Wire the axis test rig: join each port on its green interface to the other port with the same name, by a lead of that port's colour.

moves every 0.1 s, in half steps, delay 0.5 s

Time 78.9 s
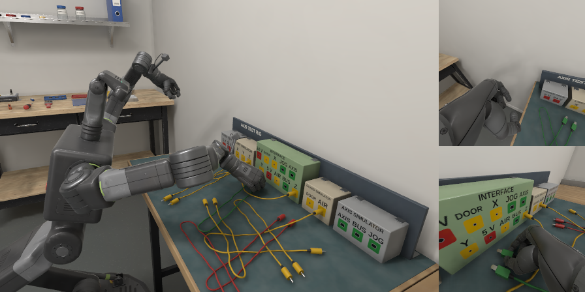C521 R542630492537582544581494442001t517534624i516557625m506544571r490540563l479539557e486574411 L452565577546588486472499404014t517473606i517433608m506456574r490460566l479461559e375567603

R498488496
R494470495m500500497l500501498
R490444490507504510500t503533484i506467482m500501498r500501498l500501498
R488424483521510529500t502525489i504474487m500501498e484472472
R492418474534516544500t501517494i503481493m500501498l500501498
R496426469541518552500t501518493i502481492r499501499l500501499
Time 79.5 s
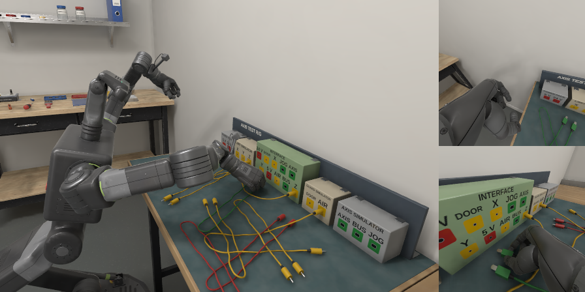C521 R542630492537582544581494442001t517535624i516558625m507544566r490541558l479540553e486574411 L452565577546588486472500404014t517473606i517433608m506456574r490460566l479461559e375567603

R501442460544520554500t502518493
R505456454547520554500t502517494i503482493r499502500
R508468448549520551500r500501500
R508478443552520548500m500500501e492538438
R511488440551520545500i503483493e488538440
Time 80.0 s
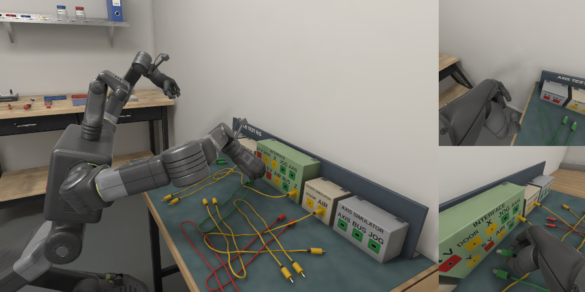C521 R539615489524580554575520437002t516535624i517559626m507545562r490542556l478542550e483570405 L452565577546588486472500404014t517473606i517433608m506456574r490460566l479461559e375567603

R513494437554520544500
R518500438557520541500t503517494
R524506436558520540500
R536514447556518536500
R550522465552516530500
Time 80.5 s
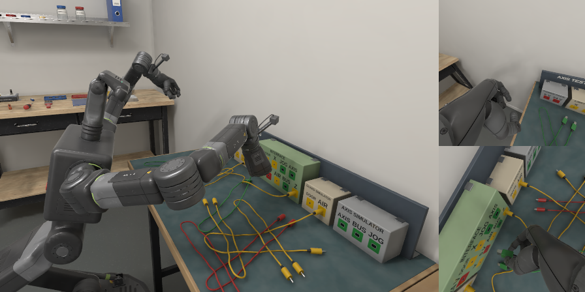C521 R540606479505558581545571446003t516534624i516558625m507545562r490543555l478542550e481576392 L452565577546588486472499404014t517473606i517433608m506456574r490460566l479461559e375567604

R554526489539512522500
R548522507520506510500
R529512515
R513504510
hold
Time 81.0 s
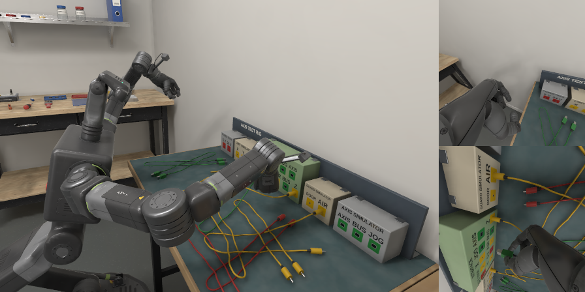C521 R547606465508516598510598483003t516534624i516558625m507545563r490543555l478542550e477589378 L452565577546588486472500404014t517473606i517433608m506456574r490460566l479461559e375567603

R498498499500502500500
hold
hold
hold
hold
